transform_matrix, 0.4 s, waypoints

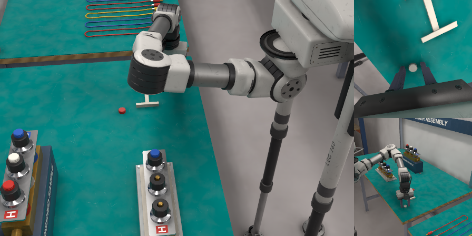R 463 -323 15, 0 0 -100, 93 -36 0, 40. Base. Camera 747 893 959, -18 -72 -67, -97 25 0
matrix: 0.359 0.933 -0.002 0.463 0.933 -0.359 0.003 -0.323 0.002 -0.003 -1.000 0.015; gripper: 0.040
base: 0.000 0.000 0.000

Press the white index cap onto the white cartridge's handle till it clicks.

gripper: 0.011
